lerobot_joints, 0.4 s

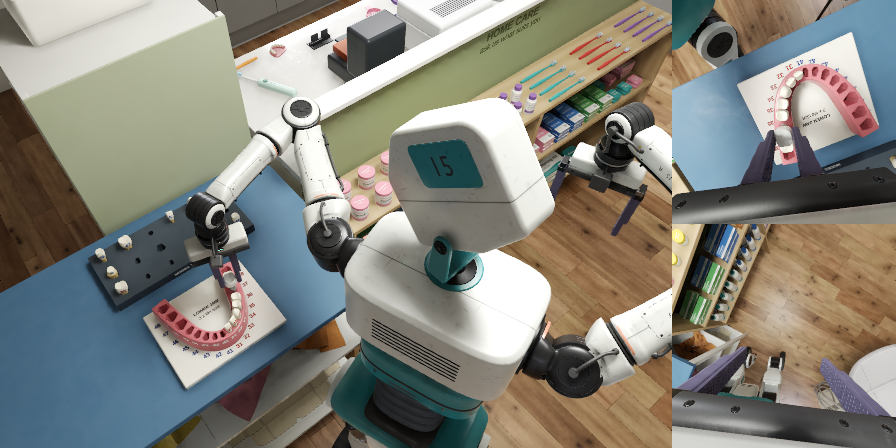R joints 131 35 -103 98 -56 97 -119, 412 -155 293, 0 0 -100, 0 -100 0, 128. L joints 105 41 75 136 79 86 57, -37 489 116, 0 0 -100, -82 57 0, 29. Torso joints 388. Base. Camera -471 -140 1235, 50 35 -79, 54 -84 -4
{"right_j1.pos": 131.1, "right_j2.pos": 35.3, "right_j3.pos": -103.2, "right_j4.pos": 97.6, "right_j5.pos": -55.8, "right_j6.pos": 97.2, "right_j7.pos": -119.5, "right_grip.pos": 100, "left_j1.pos": 105.2, "left_j2.pos": 41.4, "left_j3.pos": 74.8, "left_j4.pos": 135.9, "left_j5.pos": 78.6, "left_j6.pos": 85.5, "left_j7.pos": 56.8, "left_grip.pos": 23, "t1.pos": 387.9, "forward.pos": 0.0, "left.pos": 0.0, "turn_left.pos": 0.0}

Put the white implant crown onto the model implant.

{"right_j1.pos": 131.1, "right_j2.pos": 35.3, "right_j3.pos": -103.1, "right_j4.pos": 97.6, "right_j5.pos": -55.8, "right_j6.pos": 97.2, "right_j7.pos": -119.5, "right_grip.pos": 100, "left_j1.pos": 105.4, "left_j2.pos": 41.6, "left_j3.pos": 79.5, "left_j4.pos": 136.4, "left_j5.pos": 82.1, "left_j6.pos": 82.1, "left_j7.pos": 56.1, "left_grip.pos": 15, "t1.pos": 387.9, "forward.pos": -0.1, "left.pos": 0.0, "turn_left.pos": 0.0}
